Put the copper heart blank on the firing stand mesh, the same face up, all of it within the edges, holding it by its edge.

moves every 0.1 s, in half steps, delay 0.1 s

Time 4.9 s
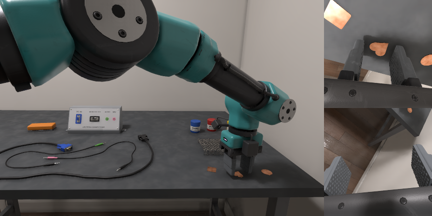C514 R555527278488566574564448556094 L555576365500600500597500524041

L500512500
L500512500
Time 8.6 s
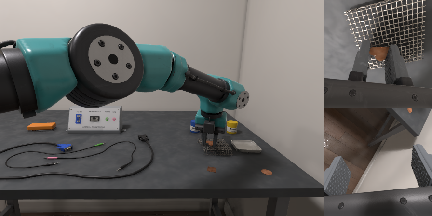C514 R555527278488566574564448556094 L545572402508598520593500463026

L502504500
hold
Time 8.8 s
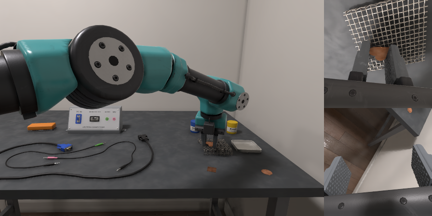C514 R555527278488566574564448556094 L545573402508598520593500463026

hold
hold
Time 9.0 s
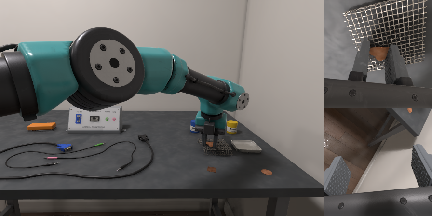C514 R555527278488566574564448556094 L545573402508598520593500463026

L500500500500500500507
hold
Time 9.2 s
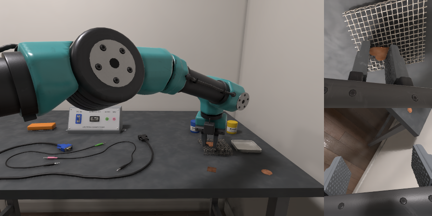C514 R555527278488566574564448556094 L545573402508598520593500463026

hold
hold
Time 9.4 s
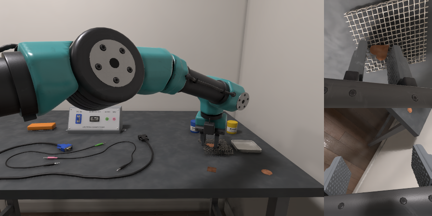C514 R555527278488566574564448556094 L545573402508598520593500463033

L500496500500500500505
L500488500
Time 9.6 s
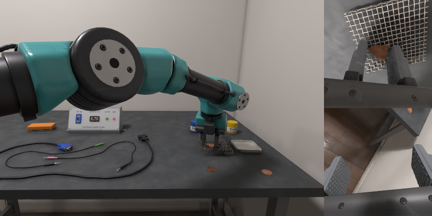C514 R555527278488566574564448556094 L545573402508598520593500463033

L499474498504500499508
L497460495513500499500
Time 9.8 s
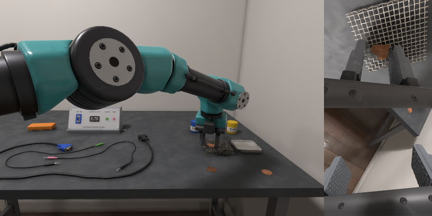C514 R555527278488566574564448556094 L545572402508598520593500463038

L494448492519500497515
L489444485522500493500
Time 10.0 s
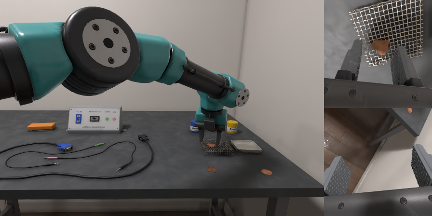C514 R555527278488566574564448556094 L545568402508597524593501463046

L485442478524500494520
L481440468529500493500
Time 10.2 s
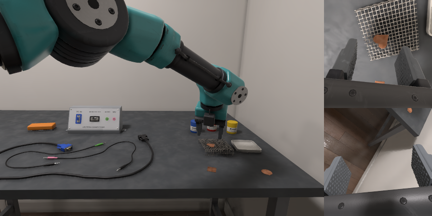C514 R555527278488566574564448556094 L544562400511594532593502463061

L479440462531502493514
L475446459529502493500
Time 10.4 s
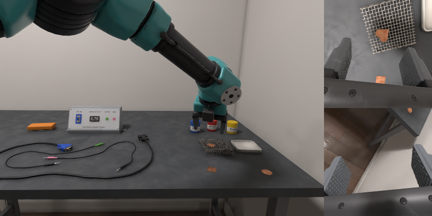C514 R556528278488566574564448556094 L542555397513590542593504463075

L476454457527500492500
L479466462520500493500
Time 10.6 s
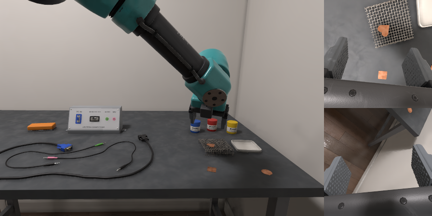C514 R555528278488566574564448556094 L539549392516584552593505463084

L484478471516500496500
L491490487509500498500
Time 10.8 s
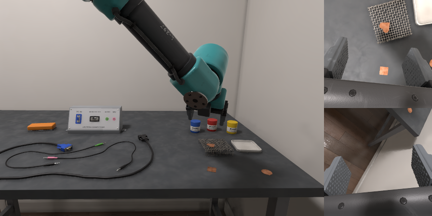C514 R555527278488566574564448556094 L537545388518579558593506464084

hold
hold
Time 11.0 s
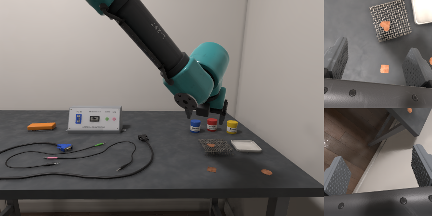C514 R555527278488566574564448556094 L536543386519577561593506464084

L500500500
hold
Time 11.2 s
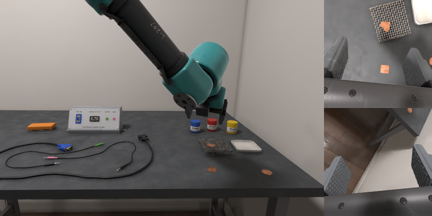C514 R555528278488566574564448556094 L536543386519577561593506464084

L500500500
hold
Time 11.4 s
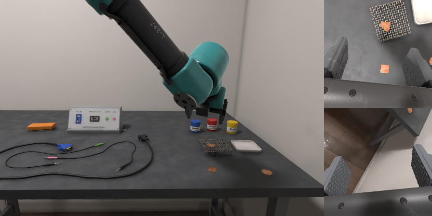C514 R555527278488566574564448556094 L536543386519577561593506464084

hold
hold
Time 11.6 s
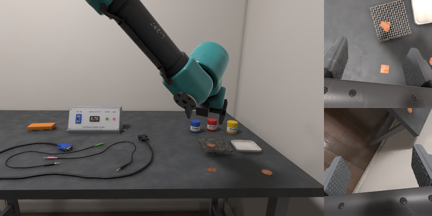C514 R555527278488566574564448556094 L536543386519577561593506464084

hold
hold
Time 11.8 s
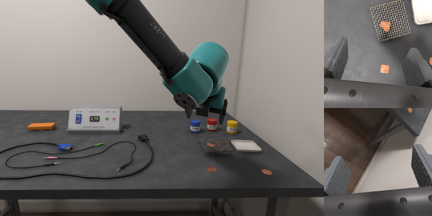C514 R555527278488566574564448556094 L536543386519577561593506464084

done
